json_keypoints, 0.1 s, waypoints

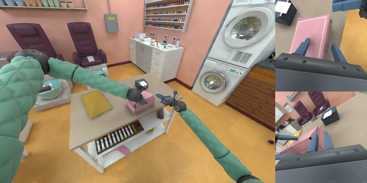R 760 -209 110, 79 60 -13, 53 -78 -34, 18. L 709 -78 110, 54 -42 -73, -81 -50 -31, 68. Base. Head -2 39. Camera 147 -5 655, 78 -3 -63, -3 -100 0
{"right": {"points": [664.6, -280.6, 125.8, 749.4, -194.1, 116.5, 769.7, -223.9, 103.5]}, "left": {"points": [644.1, -27.4, 198.1, 673.1, -100.1, 97.1, 744.1, -55.9, 123.9]}, "base": [0.0, 0.0, 0.000], "head": [-0.033, 0.674]}

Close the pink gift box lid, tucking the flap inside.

{"right": {"points": [681.4, -284.6, 125.7, 764.0, -195.9, 117.2, 784.0, -224.4, 100.9]}, "left": {"points": [648.9, -24.3, 194.0, 670.0, -101.8, 94.7, 742.6, -56.7, 113.5]}, "base": [-0.2, 0.4, 0.000], "head": [-0.016, 0.664]}
